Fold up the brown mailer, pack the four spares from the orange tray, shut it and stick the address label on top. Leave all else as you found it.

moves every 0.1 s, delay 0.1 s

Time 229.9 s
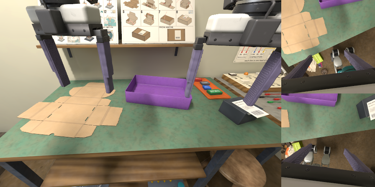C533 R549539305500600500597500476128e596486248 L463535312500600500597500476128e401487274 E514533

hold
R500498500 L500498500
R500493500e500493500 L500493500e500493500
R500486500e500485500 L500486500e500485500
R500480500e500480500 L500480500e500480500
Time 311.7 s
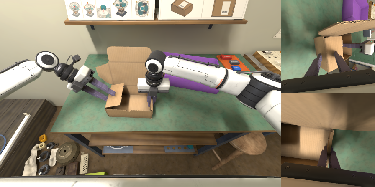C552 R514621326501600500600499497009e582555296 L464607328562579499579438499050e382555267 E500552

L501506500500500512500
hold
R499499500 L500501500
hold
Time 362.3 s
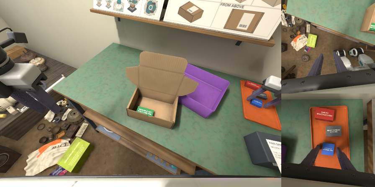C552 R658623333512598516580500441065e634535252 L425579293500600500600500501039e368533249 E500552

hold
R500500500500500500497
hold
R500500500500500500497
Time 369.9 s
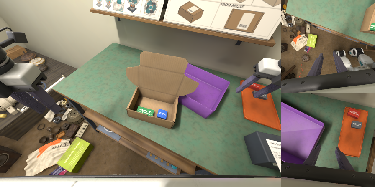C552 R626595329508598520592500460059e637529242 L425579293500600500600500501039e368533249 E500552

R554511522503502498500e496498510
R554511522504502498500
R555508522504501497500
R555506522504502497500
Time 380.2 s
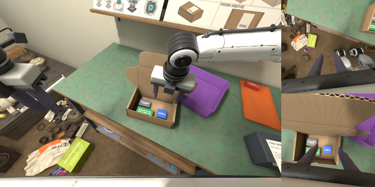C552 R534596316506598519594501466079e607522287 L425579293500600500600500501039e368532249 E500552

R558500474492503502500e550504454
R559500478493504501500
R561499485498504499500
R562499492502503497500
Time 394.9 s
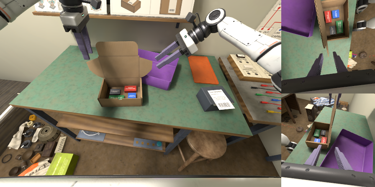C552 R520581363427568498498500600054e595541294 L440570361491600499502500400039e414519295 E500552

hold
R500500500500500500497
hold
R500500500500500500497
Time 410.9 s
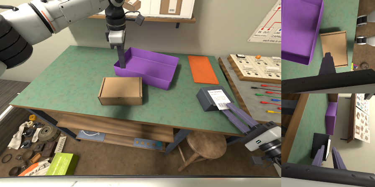C552 R599606316469514594499401514030e639532221 L479582356500600500503500400000e430523299 E500552

hold
R500500500500500500495
hold
R500500500500500500495
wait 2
R500500500500500500495
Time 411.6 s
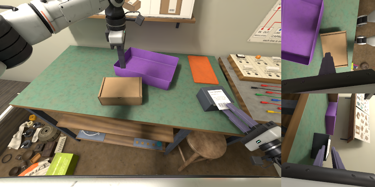C552 R599606316469514594499401514025e639532221 L479582356500600500503500400000e430523299 E500552

hold
R500500500500500500495
hold
R500500500500500500495
R500500500500500500495
R500500500500500500495
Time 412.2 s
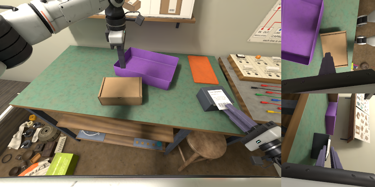C552 R599606316469514594499401514015e639532221 L479582356500600500503500400000e430523299 E500552

R500500500500500500495
R500500500500500500497
R500500500500500500497
R500500500500500500497
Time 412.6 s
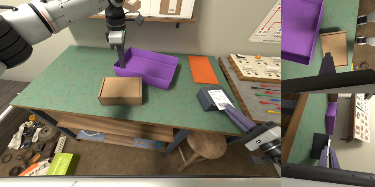C552 R599606316469514594499401514004e639532221 L479582356500600500503500400000e430523299 E500552

hold
hold
hold
L500500501
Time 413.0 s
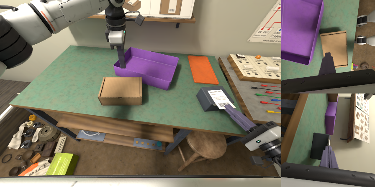C552 R599606316469513594499401513001e639532221 L479582356500600500503500400000e430523299 E500552

hold
hold
hold
hold
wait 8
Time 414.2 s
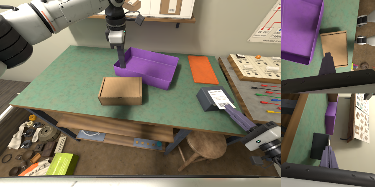C552 R599606316469513594499401513001e639532221 L479582356500600500503500400000e430523299 E500552

hold
hold
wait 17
R500497500
R499489501
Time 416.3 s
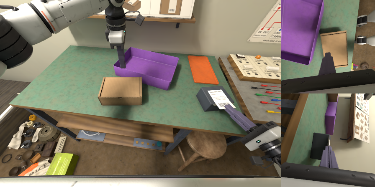C552 R599606316469513594499401514000e639532220 L479582356500600500503500400000e430523299 E500552

R491472510
R480460520
R465468530500500500500
R457482536
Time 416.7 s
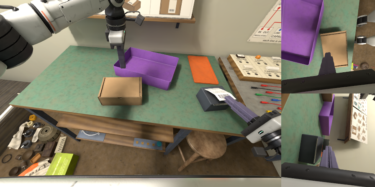C552 R590593324469514594498401514000e639529217 L479582356500600500503500400000e430523300 E500552

R452489538500501500500
R451491536
R449494532500501500500
R446497528500502500500e488520560
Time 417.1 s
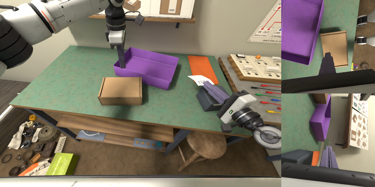C552 R568589340470513594499401514000e638538237 L479582356500600500503500400000e430523299 E500552

R444499522e481518563
R442500516
R440501508500501500500
R439502502500502500500
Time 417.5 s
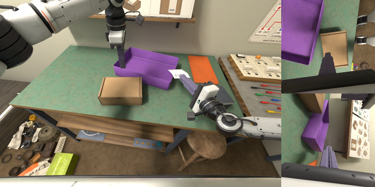C552 R542588347472513595499401514000e626548264 L479582356500600500503500400000e430523299 E500552

R439502495e455524549
R440501489500501500500e451523543
R440501485500501500500e447527535
R440501484500501500500e443528529
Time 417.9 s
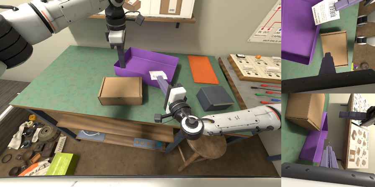C552 R515589343474514596499401514000e605559283 L479582356500600500503500400000e430523299 E500552

R440500486500501500500e439525523
R440501489500501500500e437522517
R439501496500501500500e436517512
R443501503500501500500e441511508
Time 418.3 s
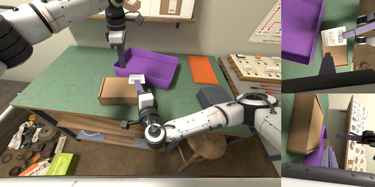C552 R488590338477513596499401513000e577569291 L479582356500600500503500400000e430523299 E500552

R465500503
R488499501
hold
hold
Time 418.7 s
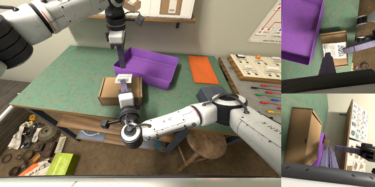C552 R479589339477513596499401514000e567571291 L479582356500600500503500400000e430523299 E500552

hold
hold
R501505499 L500502500
R500510498 L500504500
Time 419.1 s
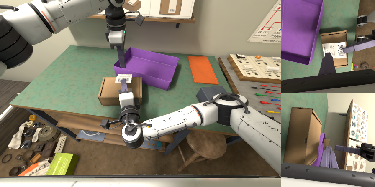C552 R479590339477514596499401514000e568571291 L479583356500600500503500400000e430523299 E500552

R500514498 L500508500
R500515499 L500513500
R500516497 L500519500
R500517495 L500524500
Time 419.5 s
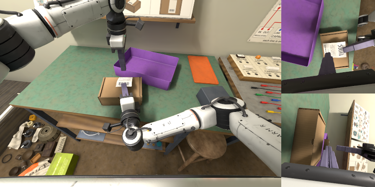C552 R479597338477513596499401514000e567574289 L479588356500600500503500400000e429526300 E500552

R500517495 L500529500e498512500
R500514496 L500530500e498512500
R500509497 L500528500e499511500
L500525500e500511500
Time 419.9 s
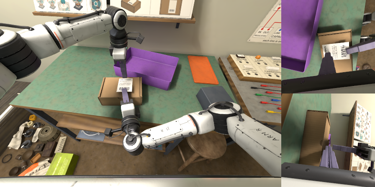C552 R479603336477513596499401514000e567577287 L479601356500600500503500400000e429532300 E500552

L500520500
L500514500
L500507500
hold
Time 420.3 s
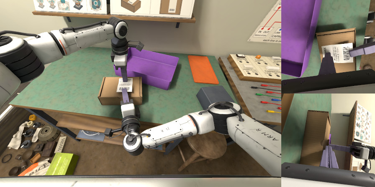C552 R480602336477513596499401514000e567577288 L479606356500600500503500400000e429534300 E500552

hold
R500499499500500500513
R500497499
R500496499
R500496498
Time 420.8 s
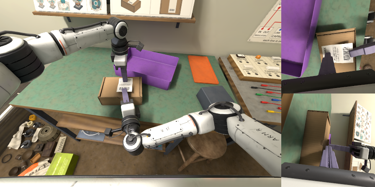C552 R480602336477513596499401514006e567576288 L479606356500600500503500400000e429534300 E500552

Re499496502
R500500500500499500500
R501500497500494500500
R503499493500487500500
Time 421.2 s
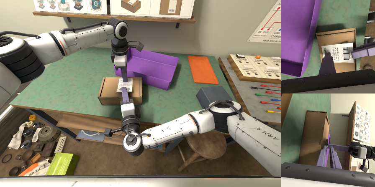C552 R479601335475513596499401513014e569575289 L479606356500600500503500400000e429534300 E500552

R505497489500478500500
R509496486500472500500 L500504500
R521495486499475500500e564461495 L500498496
R534493488499482500500e561462486 L500491491
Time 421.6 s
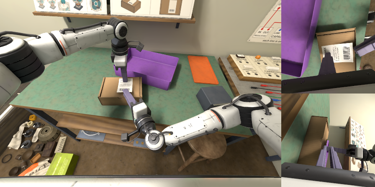C552 R483599330445513582495401512014e593562288 L479606356500600500503500400000e428534300 E500552

R542489492500491500500e555470478 L500490482
R544488496e545477475 L501495476
R528492499 L500504482
R509497501500501500500 L500509492
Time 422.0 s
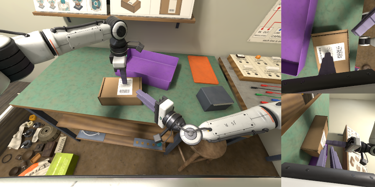C552 R501595327435514575493401512014e612552280 L479604348500600501503501400000e422533298 E500552

L500511497
R499501500 L500509499
L500505500
L500504499
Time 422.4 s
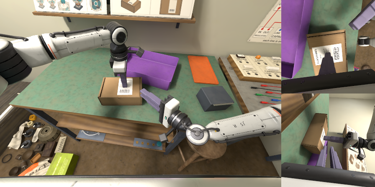C552 R502595327436514576493401512014e612552280 L479607347500600501503501400000e422534298 E500552

L500497496
R500500501 L500490491
L500489482
L500496476
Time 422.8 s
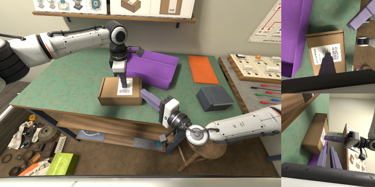C552 R502595327436514576493401512014e612552279 L479604344500600500503500400000e419533297 E500552

L500504482
L500509491
L500512497
L500511499
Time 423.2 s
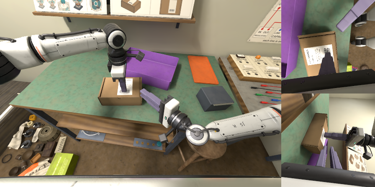C552 R502595327436514576493401512014e612552279 L479606337500600500503500400000e416535296 E500552

L501506500
hold
hold
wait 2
R500501502
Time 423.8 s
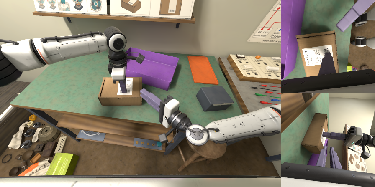C552 R502595327436514576493401512014e612552280 L479607337500600500503500400000e416535297 E500552

hold
hold
hold
R510492501500500500526 L501495500499501500540
R519483501 L500482500499501500540
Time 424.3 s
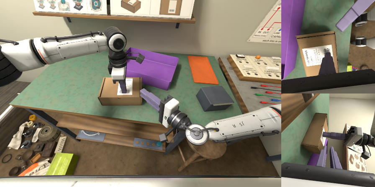C552 R502595327436514575493401512014e614551278 L479607337500600500503500400000e416535297 E500552

R521480500 L497465501500500500540
R521480499 L491457501501500500540e492478497
R521480500 L477461502500500500527e482478492
R521481501e519483478 L464468503e475484489
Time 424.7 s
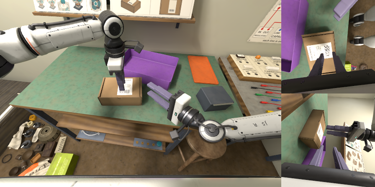C552 R512586327436514576493401512040e624544269 L476592337500600501502501400050e412527295 E500552

R520481501e518483476 L457473503e472489486
R519481500e516486476 L458475503e473489486
R512489500 L474486502
L492495501
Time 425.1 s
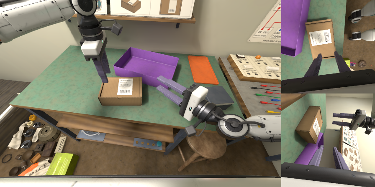C552 R520578328436514576493401512040e630537260 L459580338500600500502500400050e402522290 E500552

hold
hold
hold
hold
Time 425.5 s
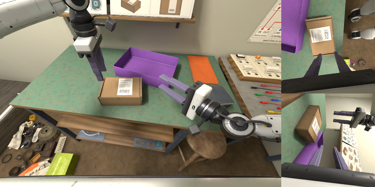C552 R520578328436514576493401512040e630537260 L458580338500600500502500400050e402522289 E500552

hold
hold
hold
hold
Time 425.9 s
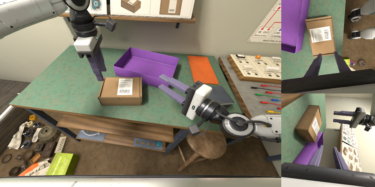C552 R520578328436514576493401512040e630537260 L458580338500600500502500400050e402522289 E500552

hold
hold
hold
hold
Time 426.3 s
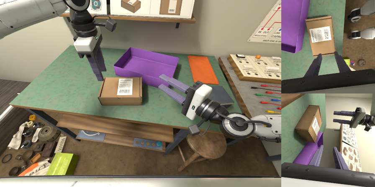C552 R520578328436514576493401512040e630537260 L458580338500600500502500400050e402522289 E500552

done
